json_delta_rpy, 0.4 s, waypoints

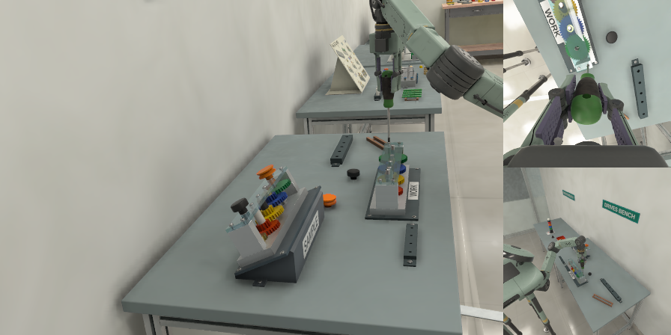R 585 -154 271, 0 0 -100, 81 -58 0, 33. Base. Camera 915 1337 568, 5 -95 -32, -99 -2 -11

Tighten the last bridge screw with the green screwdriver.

{"arm": {"position": {"x": 5.1, "y": -1.4, "z": -2.1}, "rotation": {"roll": 0.2, "pitch": 0.4, "yaw": -53.6}, "grip": 0.00}}
